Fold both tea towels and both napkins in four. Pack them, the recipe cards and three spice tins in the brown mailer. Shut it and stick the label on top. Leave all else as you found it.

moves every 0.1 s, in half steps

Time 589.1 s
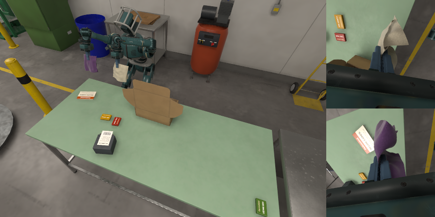C548 R343696563490596474534527590003e321670642 L412696537490596474534528590003e480667585

B503518500
B503521500
B503523500
B504525501
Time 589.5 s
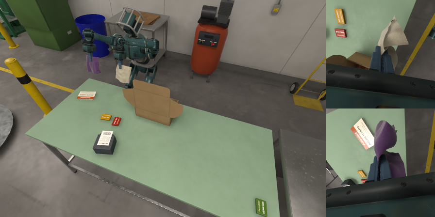C548 R350696559490596474534527590003e329670638 L420696533490596474534528590003e487667581

B505528501
B505530500
B505532500
B506533500
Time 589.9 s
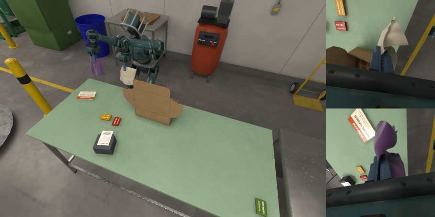C548 R361696553490596474534527590003e339670632 L430696527490596474534528590003e498667575

B506535501
B506537501
B506539500
B507540500
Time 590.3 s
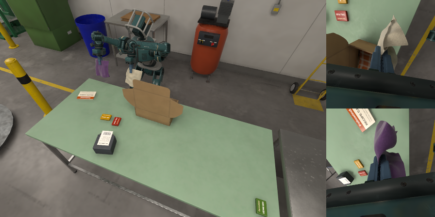C548 R375696545490596474534527590003e353670624 L444696519490596474534528590003e512667567

B507540500
B507540501
B507541501
B507542500
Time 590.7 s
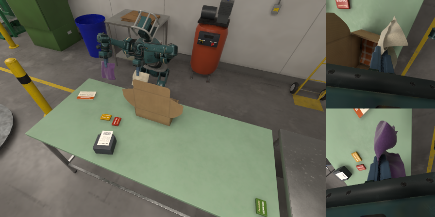C548 R389696536490596474534527590003e367670615 L459696510490596474534528590003e527667559

B507542500
B507542500
B507542501
B507541501
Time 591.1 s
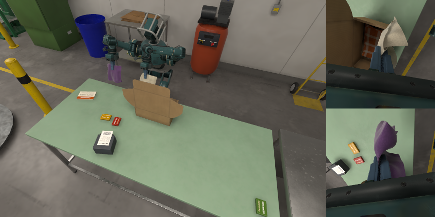C548 R405696527490596474534527590003e383670606 L474696501490596474534528590003e542667550

B506540501
B506539500
B506538500
B506537500
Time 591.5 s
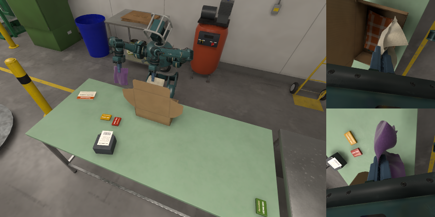C548 R420696519490596474534527590003e397670598 L489696493490596474533528590003e556667542

L498500501 B506536500
B506534500
B506532501
B505530501
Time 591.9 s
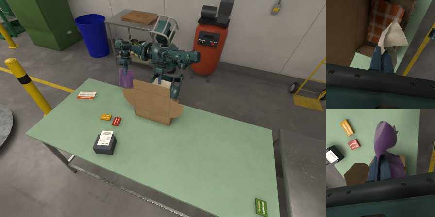C548 R432696511490596474534527590003e410670590 L501696486490596474533528590003e569667534

B505528500
B504526500
B504524500
B503521500
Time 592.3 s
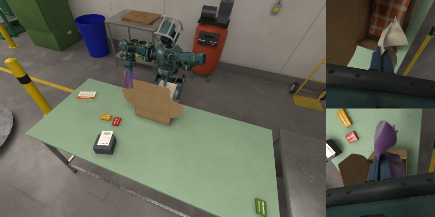C548 R442696505490596474534527590003e420670585 L511696480490596474533528590003e579667529

B503519500
B503516500
B502513500
B502510500
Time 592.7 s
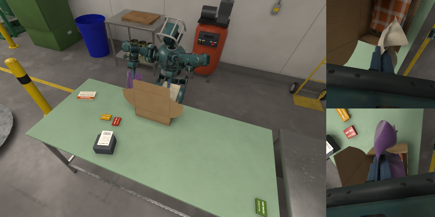C548 R448696502490596474534527590003e426670581 L517696477490596474533528590003e585667525

B501507501
B501505500
hold
hold
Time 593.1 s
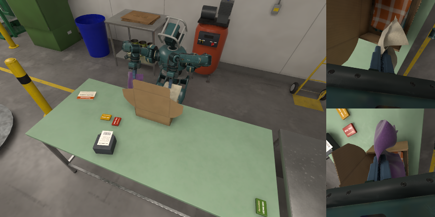C548 R450696501490596474534527590003e428670580 L519696475490596474533528590003e587667524

hold
hold
hold
hold
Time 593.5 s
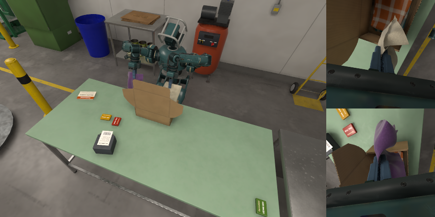C548 R450696501491596474534527590003e428670580 L519696476490596474533528590003e587667524

hold
hold
hold
hold
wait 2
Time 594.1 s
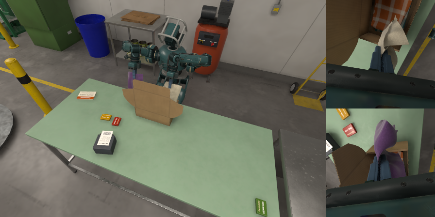C548 R450696501491596474534527590003e428670580 L519696476490596474533528590003e587667524

R499500503 L485502499501494502500
R495500504 L470506498501486504500
R492500507 L454510497501480504500
R490500508 L447514495502474506500
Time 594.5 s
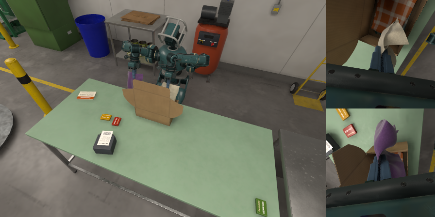C548 R449696502490596474534527590003e427670581 L514697475490596474525528593003e582667524

R491500510 L453514493503472508500
R492500507 L467514490503472508500
R494500506 L482512491504472505500
R496500506 L490514491504472505500
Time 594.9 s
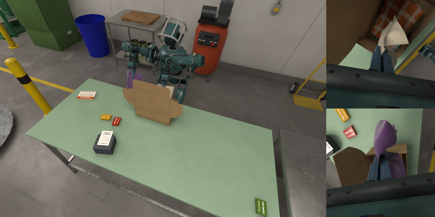C548 R447696503490596474534527590003e425671582 L507700473492596474505526596003e573668523

R494500506 L495514491504470505500e484500502
R496500506 L495512493503470503500
R496500506 L496512495503472503500
R496500506 L496514495503472503500
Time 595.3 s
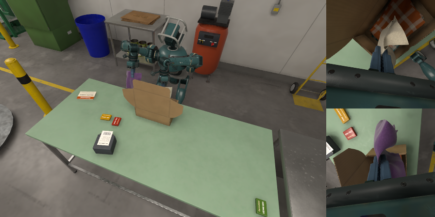C548 R446696504491596474534527590003e424671583 L505702472494597475484523596003e570669523

R498500505 L497514492504470505500
R498500505 L496512495506470504500
R496500506 L498514494506472504500
R495500504 L499514496503472503500
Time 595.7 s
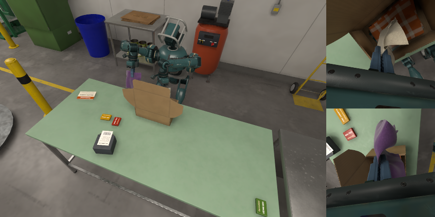C548 R446696506490596474534527590003e423671584 L505705471496597478463519591003e568670523

R495500504 L499512496503472503500
R498500505 L499512496503472503500
R498500505 L500514494504472501500e484502502
R498500505 L504514492504470501500
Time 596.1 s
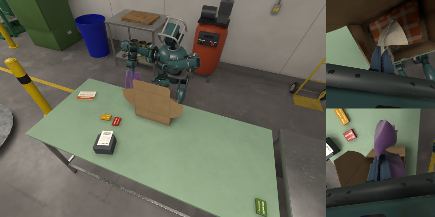C548 R445696506490596474534527590003e422671585 L505708470499598480445516582003e565671523

R496500506 L506512492504470501500
R495500504 L508514493504470501500
R497500503 L509512490504472499500
R496500506 L513512489504472499500
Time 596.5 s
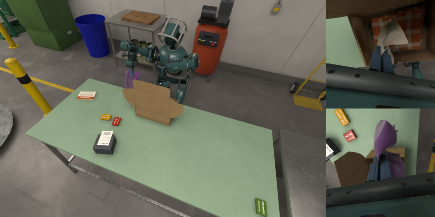C548 R444696507490596474534527590003e421671586 L506711468503599483429514569003e562673522

R496500506 L513514489504472501500
R494500506 L514514491503470501500
R494500508 L516514490503470501500
R493500511 L516514490504472499500
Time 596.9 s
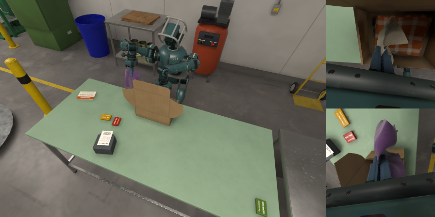C548 R443696509490596474534527590003e420672587 L509713466505599487416512553003e562675521

R489500512 L518516490504474499500
R486500515 L518514490504476501500
R488500515 L516510490503480501500
R491500512 L513508493502486499500
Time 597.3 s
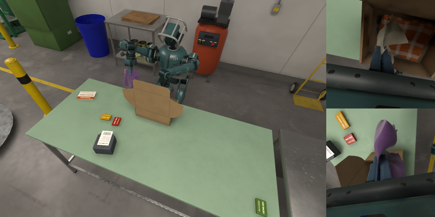C548 R441696512490596474534528590003e418672590 L513716464507599491408510538003e561677520

R494500506
L502502499500498500500
L500500500
hold
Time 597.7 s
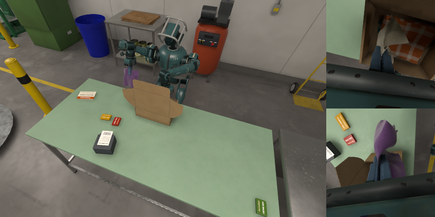C548 R440696512490596474534527590003e417672590 L514717463508599491407511535003e562678520

hold
hold
hold
hold
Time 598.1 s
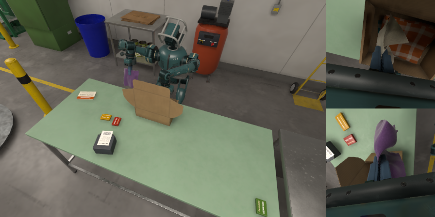C548 R440696512490596474534527590003e417672590 L514717463508599491407511535003e562678520

hold
hold
hold
hold
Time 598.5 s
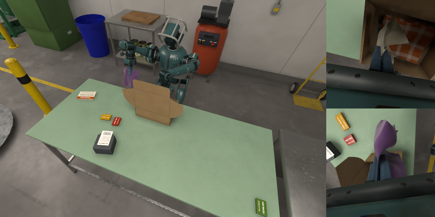C548 R440696512490596474534527590003e417672590 L514717463508599491407511535003e562678520

hold
L500508500e501496502
L498516501
L496524501
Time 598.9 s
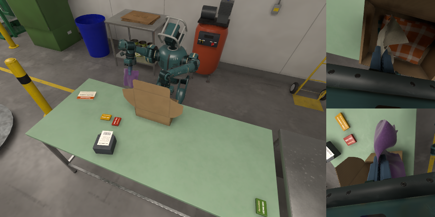C548 R440696512490596474534527590003e417672590 L513719464508599491407511535003e562677520

L494528502
L489530504
L481528507
L476524511
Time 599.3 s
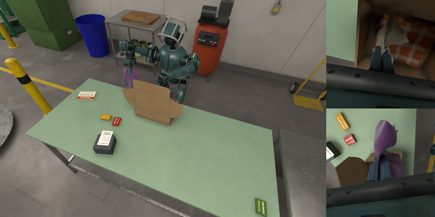C548 R440696512490596474534527590003e417672590 L511724464508599491407511535003e562679519

L476522511
L474522511
L474520509
L474518509499500498500
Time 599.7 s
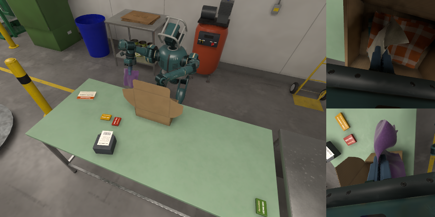C548 R440696512490596474534527590003e417672590 L506729466508599491407511535003e559682519

L474518509
L474520511499500498500
L474518511
L474518511499500498500
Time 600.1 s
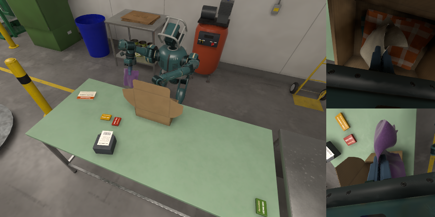C548 R440696512490596474534527590003e417672590 L500733468509599491407512535003e554684519

L474520509
L474522509e474508509
L475520509499500498500
L476518511497500499500
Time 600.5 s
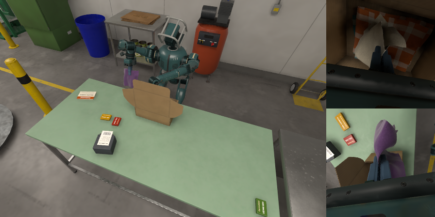C548 R440696512490596474534527590003e417673590 L495737470511599490407513535003e549686521

L476522511
L475522509
L475524509497500499500
L477522508
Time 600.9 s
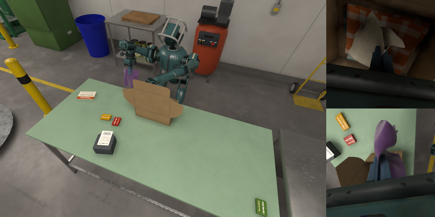C548 R440696512490596474534527590003e417673590 L490742472511599489407514535003e545689522

L478524510497500499500
L478524510
L478524510497500499500
L479520507
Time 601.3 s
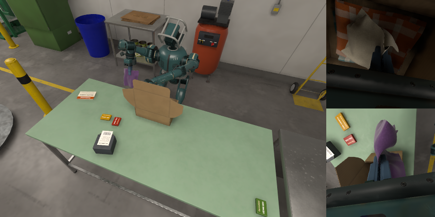C548 R440696512490596474534527590003e417673590 L485746474512599488407516534003e541692523

L481520507499500498500
L485516505
L489510504499500498500
hold
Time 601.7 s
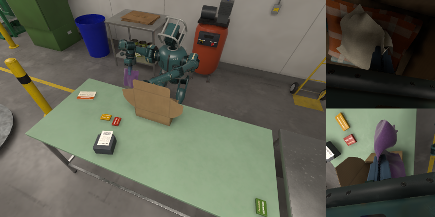C548 R440696512490596474534527590003e417673590 L482750475513598487408517534003e536695525

L498502501
hold
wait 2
L498504501499498498500
L496508501498498494500
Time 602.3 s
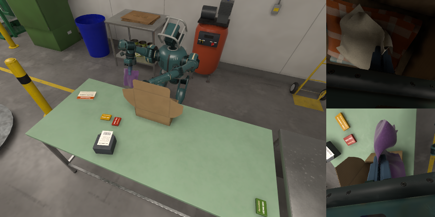C548 R440696512490596474534527590003e417673590 L482750475514598487407517534003e536696526

L496512501497500492500
L496510501498500494500
L496510501498500494500
L494510502498500494500
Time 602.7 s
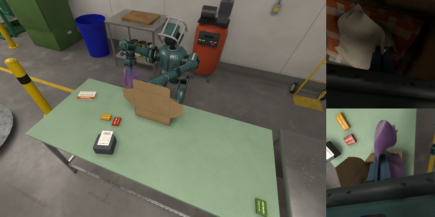C548 R440696512490596474534527590003e417673590 L481752476518597486408522533003e531699528

hold
hold
hold
hold
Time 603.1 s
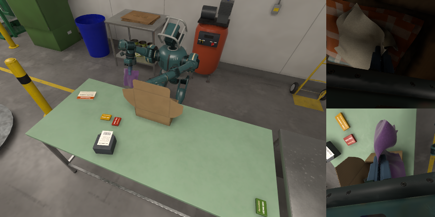C548 R440696512490596474534527590003e417673590 L481753476520597485409524533003e529701530

hold
L500502500500500500540
L500502500500500500540
L500500500500500500540
hold
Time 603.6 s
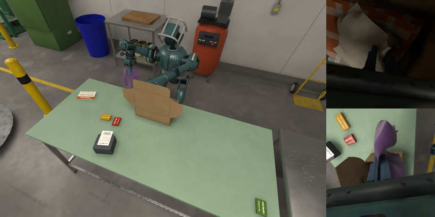C548 R440696512490596474534527590003e417673590 L481753476520597485409524533022e529701530

hold
hold
hold
hold
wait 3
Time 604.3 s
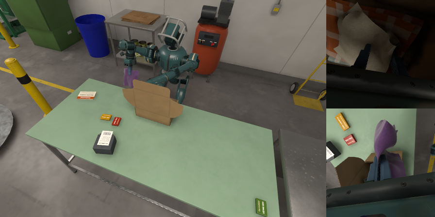C548 R440696512490596474534527590003e417673590 L481753476520597485409524533044e529701530

L496486501
L492470503
L491450505499500503500
L495438504498500507500
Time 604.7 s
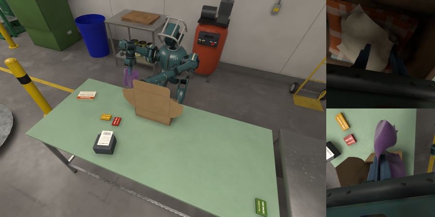C548 R440696512490596474534527590003e417673590 L479748477519597485409523533044e527700532

L503428501498500511500
L504428505496502514526e555426476
L506436506496504514500e561430481
L513446506495506515500e562436478
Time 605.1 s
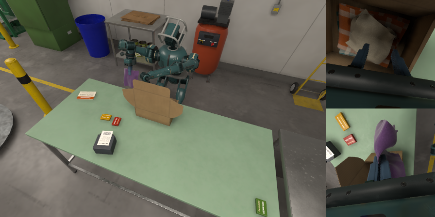C548 R440696512490596474534527590003e417672590 L480733477510598482407516534056e537686528

L523456505494510513500e575442478
L535460503491512512500
L547466502491514512500
L558470503494516513500
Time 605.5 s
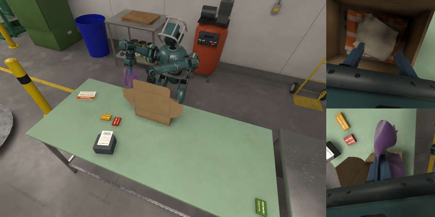C548 R440696512490596474534527590003e417672590 L486725478500597476409510541070e554675524

L565478503493516511500
L564484501493514509500e595476494
L553490500496510506500e576484499
L540496501498508505500e555492500
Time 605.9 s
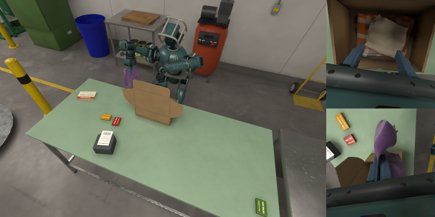C548 R440696512490596474534527590003e417672590 L499721478491595471413506549070e574670522

L522500501
L508500499
hold
hold
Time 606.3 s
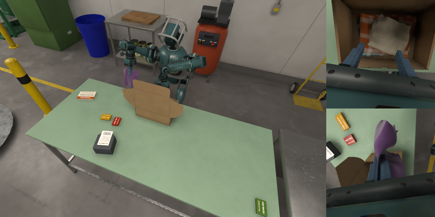C548 R440696512490596474534527590003e417673590 L502721478489595471414505551070e578669522

hold
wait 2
L517498507498498501500
L537494515499496503500
L560490521499492504500
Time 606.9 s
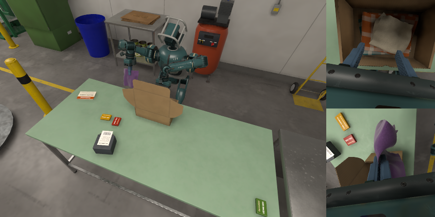C548 R440696512491596474534527590003e417673590 L505720480489595470413505549070e582669523

L573488525499490504500
L580488527497490503500
L580488529497492503500e585492525
L580488529498492505500e585496530
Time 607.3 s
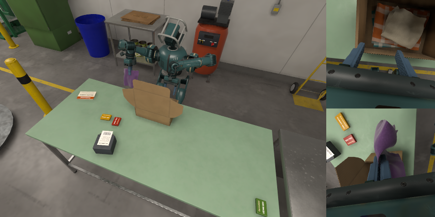C548 R440696512491596474534527590003e417673590 L521718485488594468410503544070e599667526

L578488530499490504500e581502531
L580488529499490503500e580510529
L576488528499492503500e575514531
L560490521499494503500
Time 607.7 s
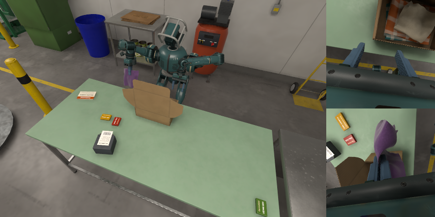C548 R440696512490596474534527590003e417672590 L537715492486593465407501538070e616669533

L541494513501494502500
R500500500 L519498506
hold
hold
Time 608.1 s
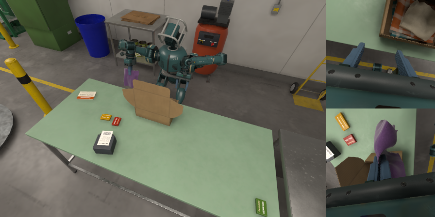C548 R440696512490596474534527590003e417673590 L542715494486593465406500535070e621670535

hold
hold
B501502500
B503508500
B507516500
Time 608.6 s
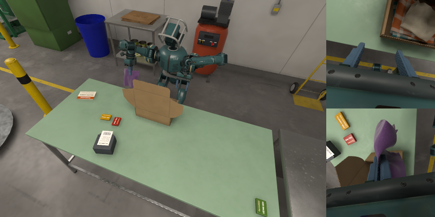C548 R441696511491596474534528590003e418673590 L544714492487593465407500535070e622670535

B511523499
B513528499
B515532499
B515534500
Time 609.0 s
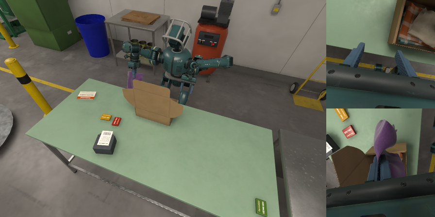C548 R450696502490596474534527590003e427673581 L553715483487593465407500536070e630670526

B515534500
B514531499
B512527499
B509520499
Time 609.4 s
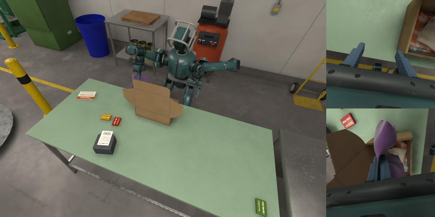C548 R460696492490596474534527590003e437673571 L562715473486593465407500536070e640670515

B506513500
hold
hold
hold
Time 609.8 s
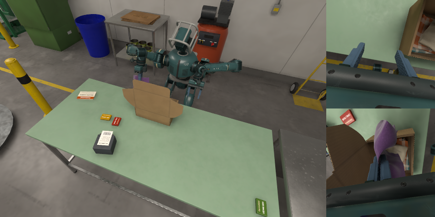C548 R461696491490596474534527590003e439673569 L564715472486593465407500536070e643670513

hold
hold
hold
hold
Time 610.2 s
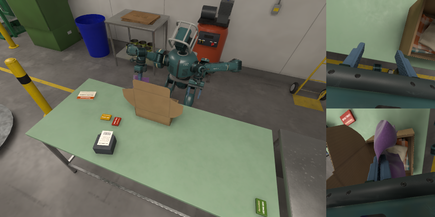C548 R461696491490596474534527590003e439673569 L564715472486593465407500536070e643670513

hold
hold
hold
hold
